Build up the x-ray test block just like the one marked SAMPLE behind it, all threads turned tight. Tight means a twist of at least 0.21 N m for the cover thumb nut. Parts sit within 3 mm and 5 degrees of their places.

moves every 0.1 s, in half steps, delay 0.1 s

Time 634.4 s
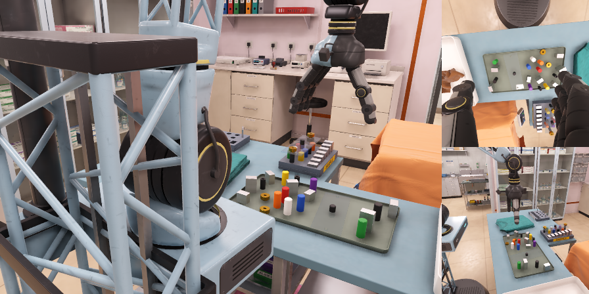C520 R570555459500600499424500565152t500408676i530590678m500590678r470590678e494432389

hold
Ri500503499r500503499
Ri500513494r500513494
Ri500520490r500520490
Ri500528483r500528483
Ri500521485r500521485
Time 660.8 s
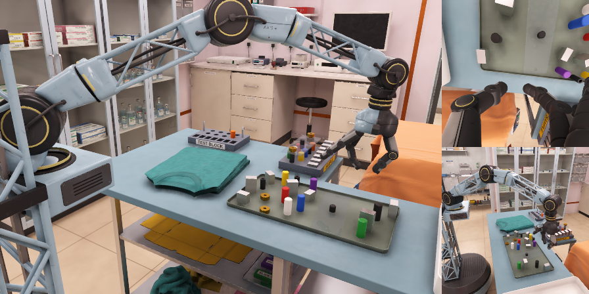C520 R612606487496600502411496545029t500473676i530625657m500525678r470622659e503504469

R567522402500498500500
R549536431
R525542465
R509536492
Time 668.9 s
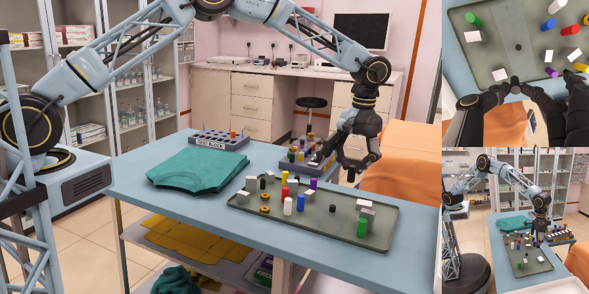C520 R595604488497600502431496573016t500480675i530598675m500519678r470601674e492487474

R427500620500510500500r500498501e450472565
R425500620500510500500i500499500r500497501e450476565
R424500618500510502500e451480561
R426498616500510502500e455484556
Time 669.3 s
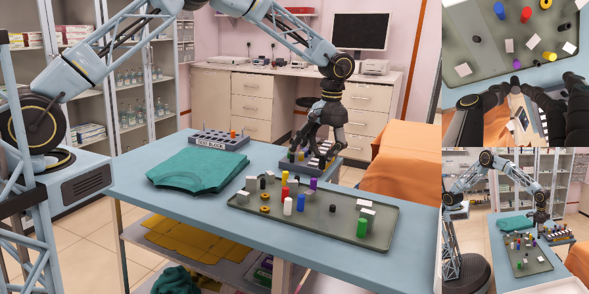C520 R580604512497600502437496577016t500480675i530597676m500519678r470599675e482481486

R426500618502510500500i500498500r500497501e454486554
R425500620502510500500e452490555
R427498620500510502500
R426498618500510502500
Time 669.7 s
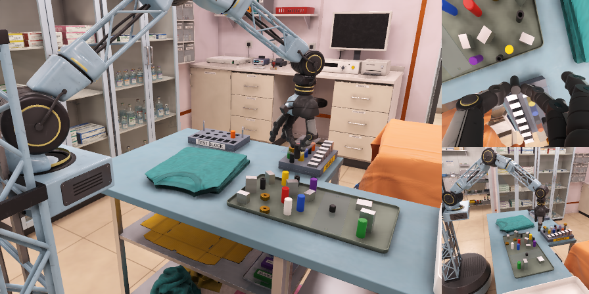C520 R566604536498600503443496582016t500480675i530594676m500519678r470595676e472478498

R426500618500510502500
R426500618502510500500
R427500620502508500500e453508557
R426500618502510500500
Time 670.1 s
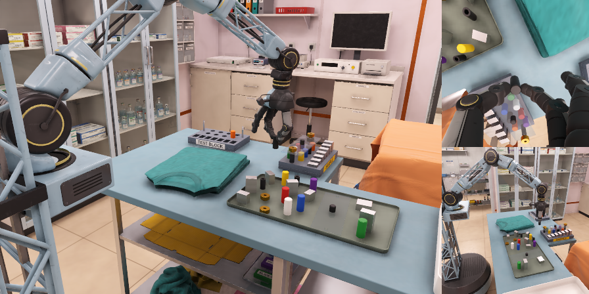C520 R549604563497600503450496586016t500480675i530594676m500519678r470595676e461479511

R426498618500510500500
R428498617500510500500
R426500618500510502500
R424500618502510502500
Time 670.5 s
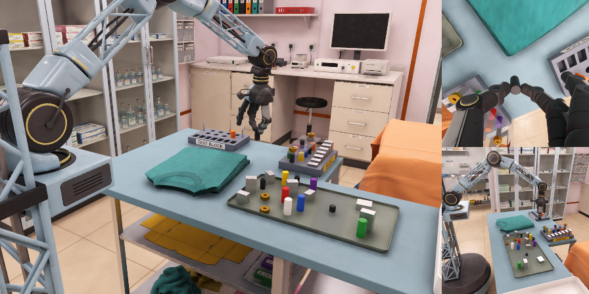C520 R536604584498600503455496589016t500480675i530594676m500519678r470595676e454481520

R426500618502510500500e457532556
R428500617502510500500
R427500620500510500500
R428502617500510500500
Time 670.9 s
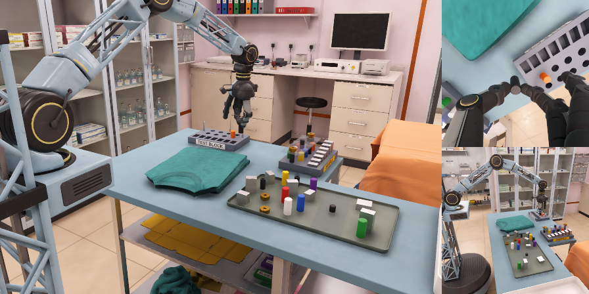C520 R519604611498600504462496593016t500480675i530594676m500519678r470595676e444490533

R435516606502508500500
R447536586502508500500
R466548554
R484550525
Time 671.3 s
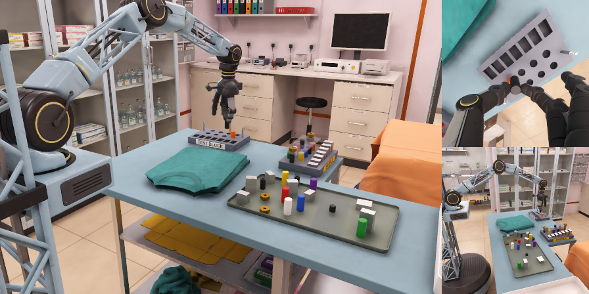C520 R508607629499600504468496595016t500480675i530594676m500519678r470595676e441499541

R497538505
R502518498
hold
hold
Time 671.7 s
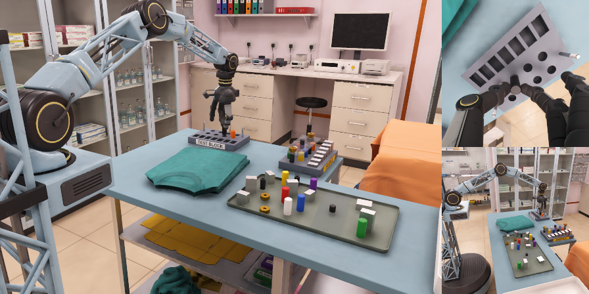C520 R506615632499600504468496595016t500480675i530594676m500519678r470595676e441504543

R500500500500502500500
hold
R500500500
hold
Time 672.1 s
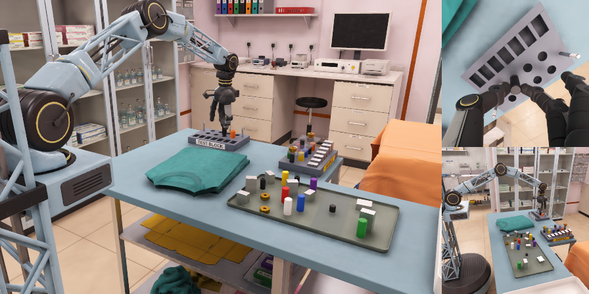C520 R506615632499600504469496595016t500480675i530594676m500519678r470595676e441504543

R502502500
R504508499
R504514499
R502516500
R500524502
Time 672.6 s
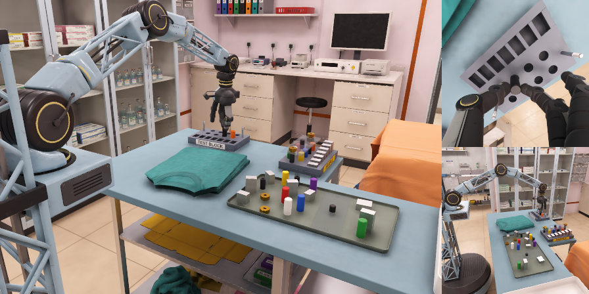C520 R506617632499600504469496595016t500480675i530594676m500519678r470595676e441505544

R500530500
R500524500
hold
hold
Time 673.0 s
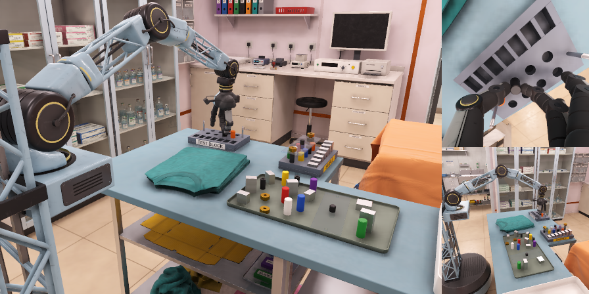C520 R506621632499600504469496595015t500480675i530594676m500519678r470595676e442507545

hold
Rt500510497m500483494
Rt500503499m500494498
Rt500499500m500501500
hold
Rt500499500
Rm500501500
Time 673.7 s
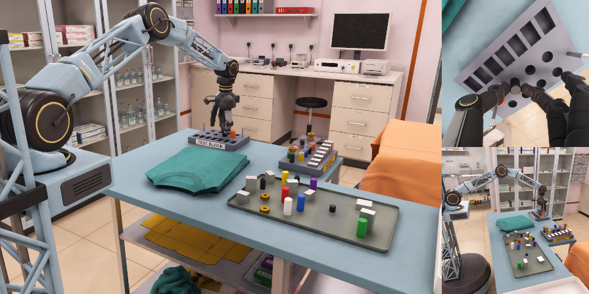C520 R506622632499600504469496595019t500478676i530594676m500521678r470595676e442507545

Rt500497500i500504498m500503500r500504498
Rt500496500m500504500
Rm500502500
Ri500511494m500501500r500512494
R500494500t500498500i500518490m500501500r500516491
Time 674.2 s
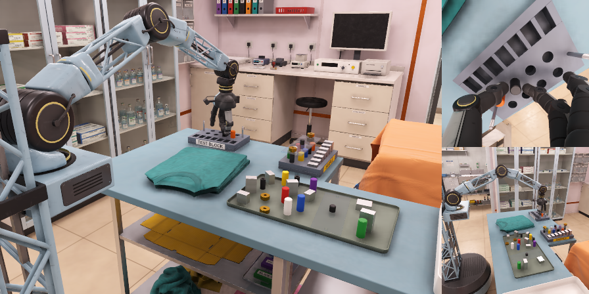C520 R506622632499600504469496595026t500475676i530597674m500524678r470598674e442507545

R500472500t500495500m500505500r500516490e494490499
R502444498500500502500t500492500i500515490m500508500r500515489e490476491
R508414485500502502500t500491500i500510492m500509500r500511491
R523402466500506502500i500508493r500508494
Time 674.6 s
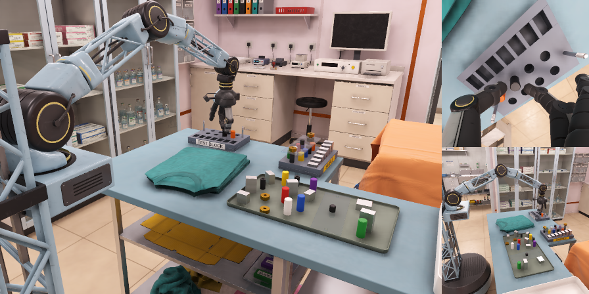C520 R506617632498600504469495595034t500470676i530616664m500528678r470616664e441505544

R547424431501512504500i500505496
R567460404501514508500r500502498
R578488386501514508500
R578496384501514508500
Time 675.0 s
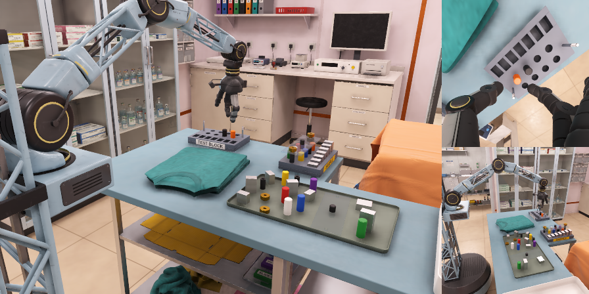C520 R514602620496600505476494597047t500464676i530625657m500534678r470624657e444493536

R576498386501516508500e541470453
R578502386501516508500
R578502386501514506500
R578500384501514506500
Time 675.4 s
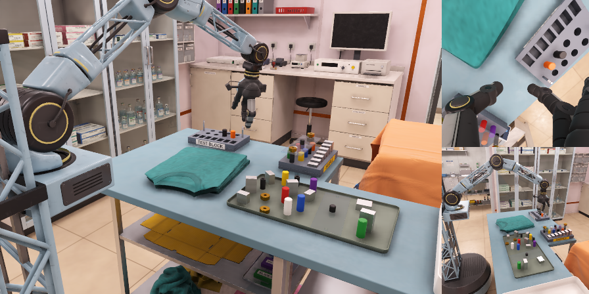C520 R530602597491599508487491599047t500464676i530625657m500534678r470624657e453486525

R578498386501516506500
R578500386499516508500e549498453
R578502384499514508500e549504455
R578500386499514508500e551508453
